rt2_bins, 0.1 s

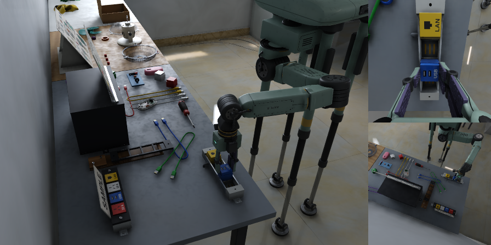R 644 229 823, 0 0 -100, -98 22 0, 40. Base. Camera 1228 904 1632, -43 -70 -57, -85 53 0

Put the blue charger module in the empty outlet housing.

0 128 128 127 128 128 128 181 128 128 128
